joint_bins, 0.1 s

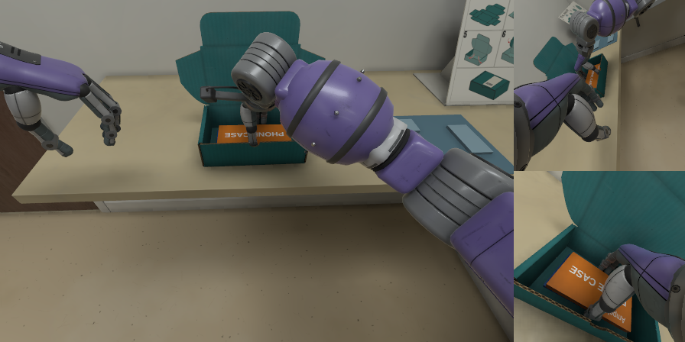R joints 101 13 -60 85 31 -87 54, 644 8 794, 0 0 -100, 100 4 0, 81, tips 14 -1 125, 21 94 125, 4 96 125, -13 95 122. L joints 88 64 -26 112 98 -87 -19, 480 241 913, 0 0 -100, -50 87 0, 39, tips 15 -20 124, 21 -74 125, 4 -74 125, -13 -75 121. Torso joints 262. Base. Head 0 47. Camera 208 0 1143, 68 0 -73, 0 -100 0

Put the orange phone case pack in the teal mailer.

133 128 130 129 132 123 127 217 128 128 128 128 128 128 128 128 128 128 128 128 128 128 128 128 128 128 128 105 128 128 128 128 128 128 128 128 128 128 128 128 128 128 128 128 128 128
